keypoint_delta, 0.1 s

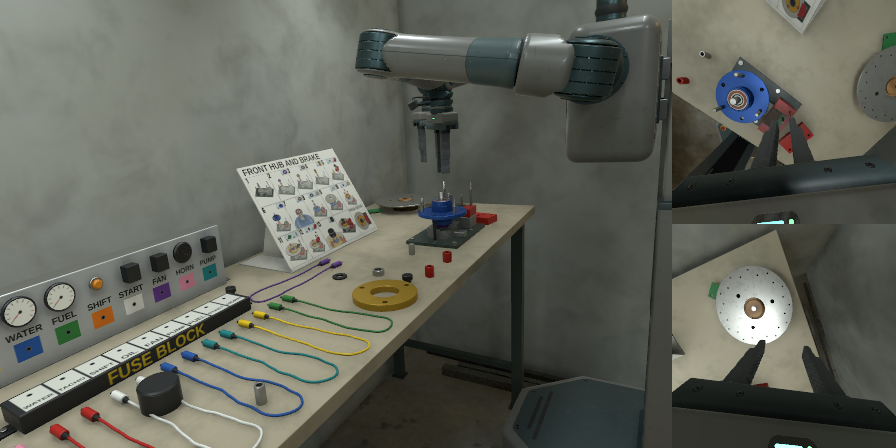R 335 210 1725, 0 100 0, 90 0 43, 69. L 306 210 1416, 0 100 0, -19 0 98, 20. Base. Camera 394, -2 24 97, 100 9 0

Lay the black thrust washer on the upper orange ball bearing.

R500500500 L497501497 B500500500
